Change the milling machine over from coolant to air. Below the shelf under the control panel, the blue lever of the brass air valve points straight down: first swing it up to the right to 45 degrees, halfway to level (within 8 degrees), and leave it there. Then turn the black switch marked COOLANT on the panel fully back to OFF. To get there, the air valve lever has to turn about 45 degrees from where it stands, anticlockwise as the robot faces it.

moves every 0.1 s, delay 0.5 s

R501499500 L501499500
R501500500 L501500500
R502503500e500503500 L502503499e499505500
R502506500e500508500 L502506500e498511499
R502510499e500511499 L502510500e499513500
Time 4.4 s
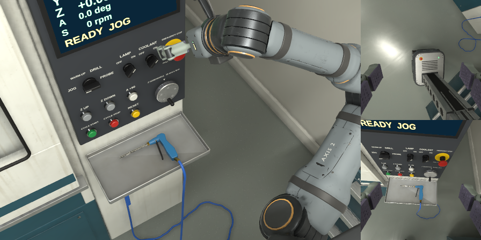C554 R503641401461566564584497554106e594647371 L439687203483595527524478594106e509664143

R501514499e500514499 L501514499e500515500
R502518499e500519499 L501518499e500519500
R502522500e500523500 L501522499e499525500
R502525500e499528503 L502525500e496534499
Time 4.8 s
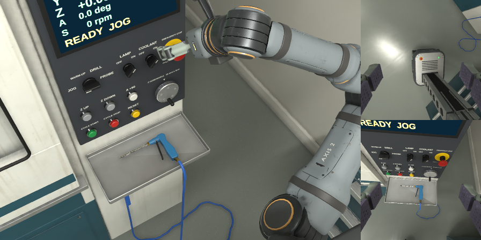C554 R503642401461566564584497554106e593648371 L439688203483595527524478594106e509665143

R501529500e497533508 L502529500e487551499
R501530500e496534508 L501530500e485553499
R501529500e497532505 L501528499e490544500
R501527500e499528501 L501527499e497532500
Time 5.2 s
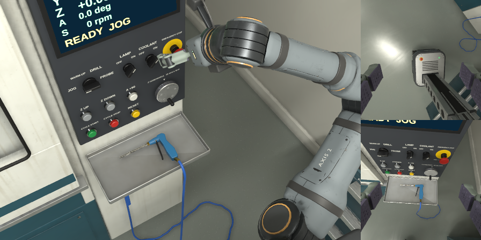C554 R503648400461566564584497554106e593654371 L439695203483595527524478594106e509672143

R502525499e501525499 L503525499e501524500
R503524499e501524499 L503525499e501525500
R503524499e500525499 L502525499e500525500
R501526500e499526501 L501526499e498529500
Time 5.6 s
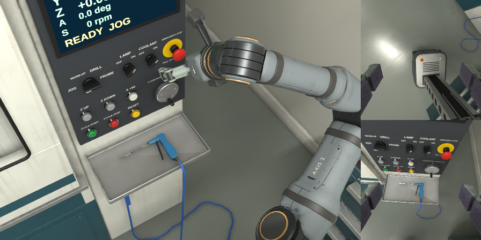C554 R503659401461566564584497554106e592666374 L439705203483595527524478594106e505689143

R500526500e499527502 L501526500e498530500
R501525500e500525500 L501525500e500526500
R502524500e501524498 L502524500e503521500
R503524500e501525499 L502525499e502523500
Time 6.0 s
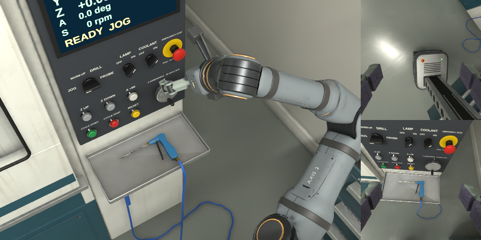C554 R503668400461565565584497554106e592675374 L440714203483595526524478594106e505698143

R502525500e501524498 L502525499e502522500
R501526499e500526500 L502526499e499528500
R500526499e500525499 L501525500e501525500
R501525499e500525500 L501525500e501524500
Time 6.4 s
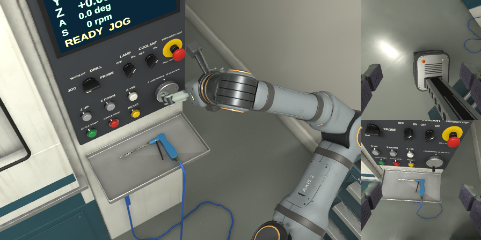C554 R503677401461566564584497554106e592684374 L439723203483595526524478594106e504707143

R502525500e499527502 L501525500e498529500
R502525500e499527502 L502525499e497530500
R501525500e500526500 L502525499e499527500
R501526500e500526500 L501526500e499527500
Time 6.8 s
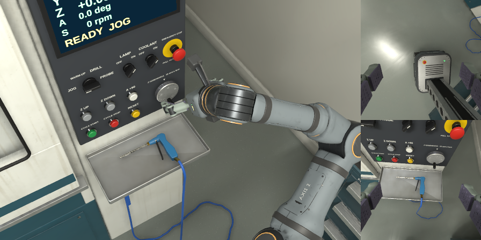C554 R503686401461566564584497554106e592693374 L439733203483595526524478594106e505716143

R501525500e500525499 L501526500e501524500
R502524500e501524498 L502524500e502522500
R502525500e500525499 L502525499e501524500
R502526499e500526500 L502526499e500527500
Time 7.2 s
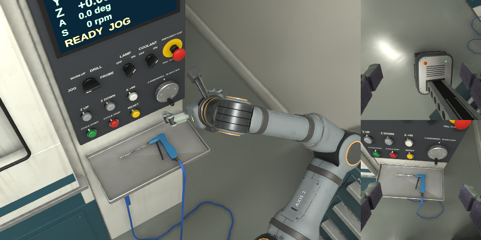C554 R503695401461566564584497554106e592703374 L439742203483595526524478594106e504726143

R501527499e499527501 L501527499e499529500
R500526500e500526500 L501526500e499527500
R501526500e500526500 L501526500e500527500
R501525500e501525499 L501525500e502522500
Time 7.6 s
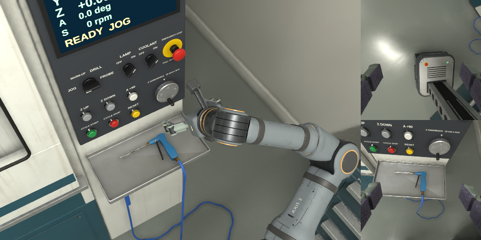C554 R503704401461566565584497554106e592711374 L440751203483595526524478594106e505734143

R502525500e500527501 L501526499e499527500
R502524500e500525499 L501525499e501523500
R501525499e500525499 L501525499e501525500
R501526499e500525500 L501525500e500526500
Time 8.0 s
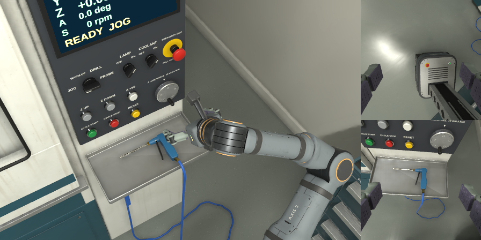C554 R503714401461566564584497554106e592721374 L439760203483595526524478594106e504744143

R501526499e499526501 L502525500e498528500
R501525500e500525500 L502525500e500526500
R501524500e500524499 L501525500e502523500
R501523500e501523498 L501524499e503521500
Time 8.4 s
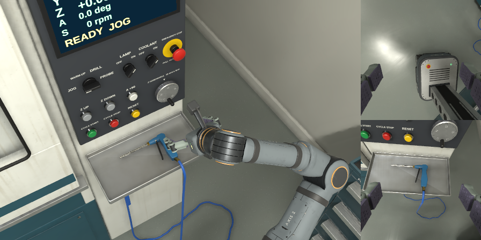C554 R503723401461566564584497554106e592730374 L439770203483595526524478594106e505753143

R501521500e502520495 L501521499e508510500
R501518500e504515491 L501518499e516496501
R501514500e503511492 L501514500e514494501
R502510500e502509495 L501510500e508499501
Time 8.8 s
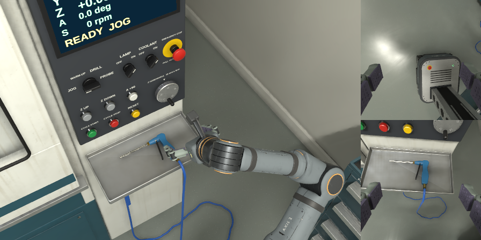C554 R503732401461566564584497554106e592739374 L439779203483595526524478594106e505762143

R501506500e500507499 Le501505500
Re500504501 L500503500
hold
L501500500
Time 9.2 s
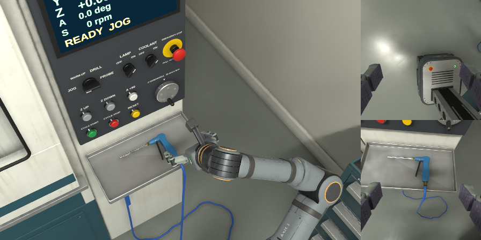C554 R503739401461566564584497554106e593745371 L440786203483595526524478595106e509763143

hold
hold
hold
R495511496499500500460
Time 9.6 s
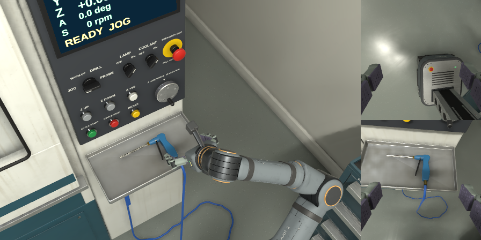C554 R503741401461566564584497554106e594746371 L439787203483595526524478594106e509764143

R489523492498500499460
R481539488497501498460
R476549486497501497500
R473556483497501497460
R473558482497501497460
R474559482496501498471
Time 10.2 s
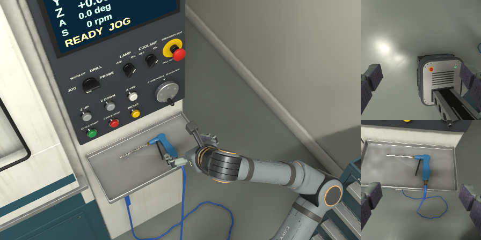C554 R502742400461566564584497554106e592748373 L440787203483595527524478594106e509764143

R476559483496500499500
R477560483496500499500e463544525
R478561485496500500500
R479562486496501500500e472541512
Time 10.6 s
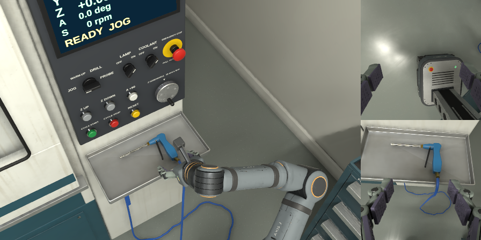C554 R493760395464569562585496553065e583755382 L439787203483595527524478594106e509764143

R480562487496501501500e480537508
R481563492498501502500e488525504
R482562495499500503500e494516502
R483560499502500505500e497511501
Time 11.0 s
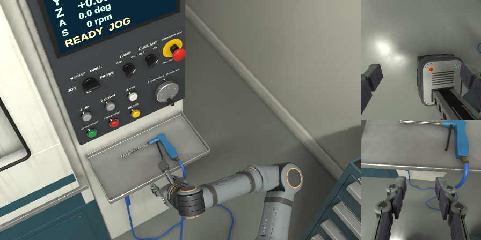C554 R484781389465573559585497553043e570769390 L439787203483595527524478594106e509764143

R484556503504499507500e498524500
R486550508507499508500e500551496 Le498503500
R488545510508499509500e504578488
R491540513509500509500e510583480
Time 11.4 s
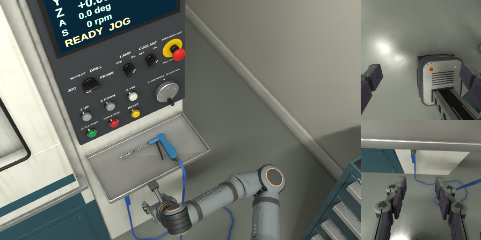C554 R476803386465574558586500552043e565779393 L439787203483595526524478594106e509764143

R494537514511501509500e515578471
R496535516512501510500
R496535516513501511500
R497534517514501511500
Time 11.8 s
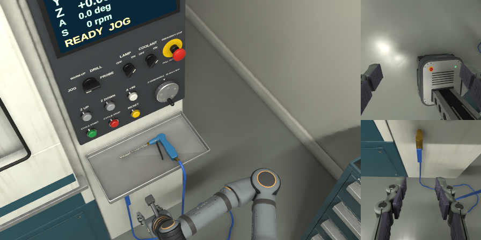C554 R471823387459568561585504552043e564795391 L440787203483595527524478594106e509764143

R497534517515500510500
R498533516517500509500
R498533515517501509500
R497531511518501508500
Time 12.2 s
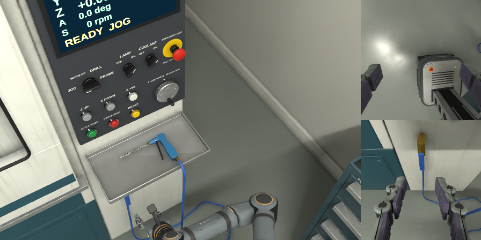C554 R468837392453555569585507552043e570821380 L439787203483595526524478594106e510764143

R496530508517501507500
R493529504517501505500
R491528501515501504500
R490525499514501503500
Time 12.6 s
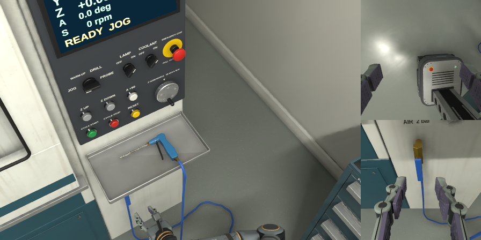C554 R467849398448536578585509552043e577840360 L439787203483595526524478594106e510763143

R491522498511501502500
R493516498509501502500
R495511498506500501500
R497506499
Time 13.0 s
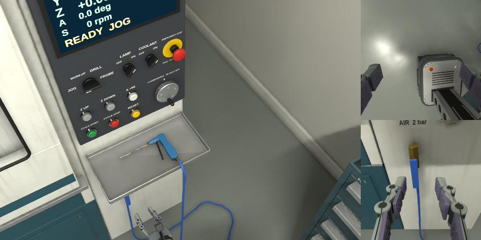C554 R465859400448515584585505552043e575850341 L439787203483595526524478594106e510763143

hold
R500500500
hold
hold
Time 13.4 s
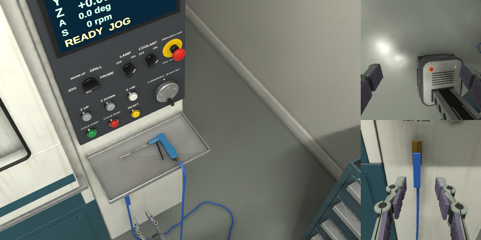C554 R462867400449502586586501551043e569853333 L439787203483595526524478594106e510764143

hold
hold
R501499501
hold
hold
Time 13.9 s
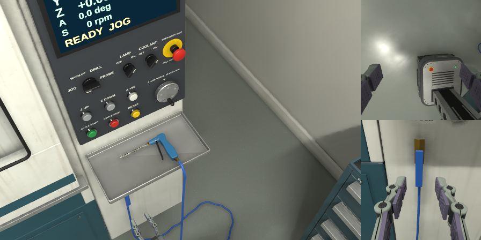C554 R462868399449501586586500551043e569853332 L439787203483595527524478594106e510764143

R496507507
R491515515501500501500
R482524528
R477527536
R476523539
R478516536
R483509530
R487504523
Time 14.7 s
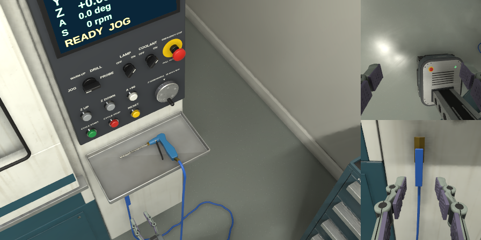C554 R460871403449500586586500551043e564854335 L439787203483595527524478594106e510764143

R491502516
R494500511
R497500506
hold
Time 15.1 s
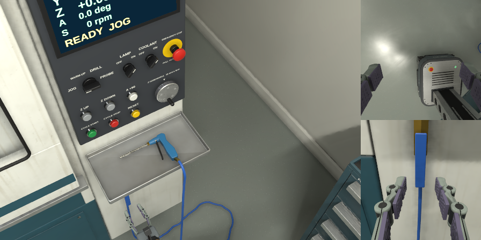C554 R451879416449499586586500551043e551853341 L439787203483595527524478594106e509764143

hold
hold
R501499500500501500460
R501499500500501500460
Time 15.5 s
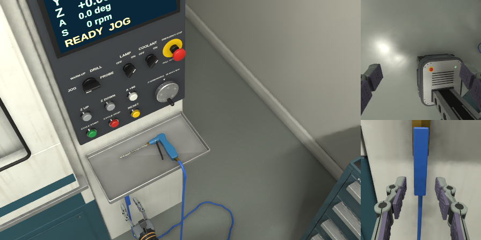C554 R448880421449499586586500551043e547852344 L439787203483595527524478594106e509764143

R500499500500500500460
R500499500500500500463
hold
hold
hold
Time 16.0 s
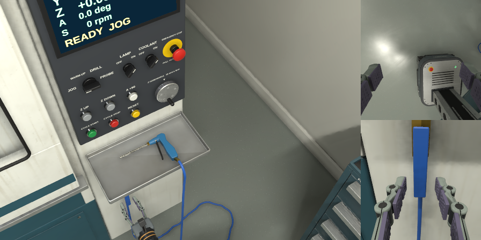C554 R448880422450499586586500550037e547852344 L439787203483595527524478594106e510764143

hold
R503499501501500498500
R505499502504500494500
R509498504507500488500
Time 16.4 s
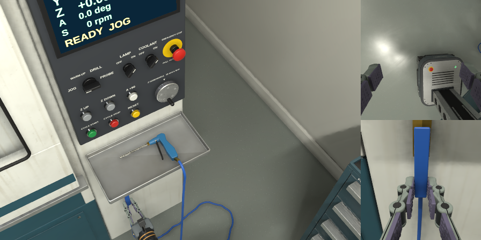C554 R447880422449499586586500551017e547852344 L439787203483595527524478594106e510764143

R512497507511500482500
R515496508513501478500
R516495509514501477500
R516494509514501477500
R516493508514501477500
R515491508514502477500
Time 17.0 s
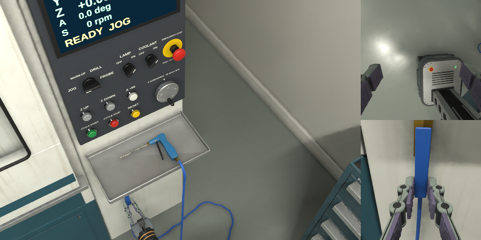C554 R448880422449499586586493551017e549852344 L439787203483595526524478594106e510764143

R515490508514502477500
R514490507514502478500
R513489507513501480500
R511490506512501483500
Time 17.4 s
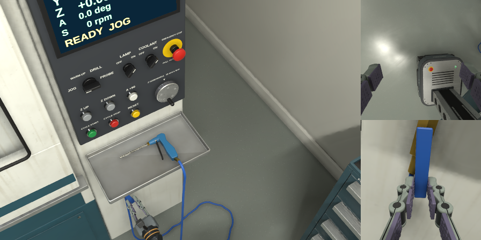C554 R452879424448500585580465549017e553851347 L439787203483595527524478594106e510763143

R509491505510501487500
R508492503507502491500
R506494503505502494500
R505495502
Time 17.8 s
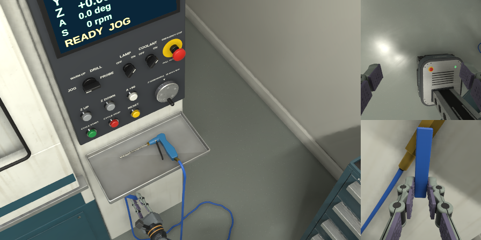C554 R455877427448501585568440542017e557850350 L439787203483595526524478594106e510764143

hold
hold
R504496501503501498526
hold
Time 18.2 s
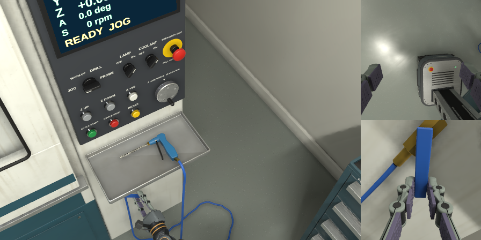C554 R457875428448501585559428537017e559849351 L439787203483595526524478594106e510764143

hold
R502499501
hold
hold
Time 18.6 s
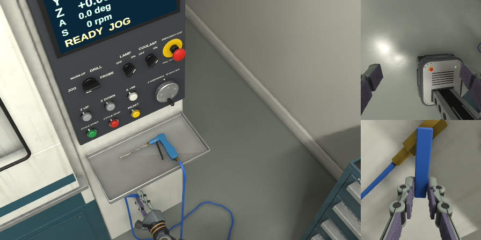C554 R457875428448501585558427536019e559849351 L439787203483595526524478594106e510764143

R500499498
R505499493
R509498486499500501500
R515498477496501501500
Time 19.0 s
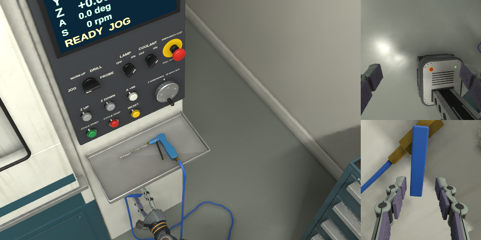C554 R459874428449500586557426534044e560849351 L439787203483595527524478594106e509764143

R518495470493501502500
R519489468487501502500
R516482468483501504500
R511477469479501504500
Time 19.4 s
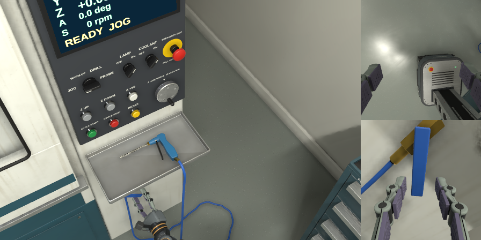C554 R460874426449500586557426534044e561849350 L439787203483595526524478594106e509764143

R507475469478501505500
R503471470477500504500
R501469470477501504500
R499466469477501504500
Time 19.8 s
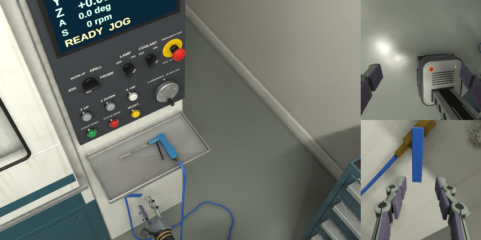C554 R466871415450510586560432543043e572847349 L439787203483595526524478594106e510764143

R498465469477502503500
R498462469477502503500
R498460468477503502500
R498457469477503502500
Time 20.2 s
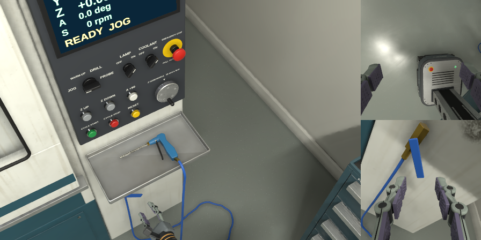C554 R468862405449530581563450559043e578842356 L439787203483595526524478594106e509764143

R498455470478504501500
R499453474479504501500
R499451476480504502500
R501448481481505503500
